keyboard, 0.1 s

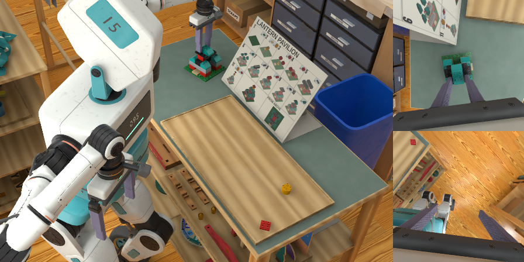R -170 1083 793, 0 100 0, -42 0 -91, 128. L 65 1293 1799, 0 100 0, -69 0 -72, 39. Base. Camera 2146, 2 70 71, 100 -3 0

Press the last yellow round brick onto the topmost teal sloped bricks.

L> r8 s2 z6
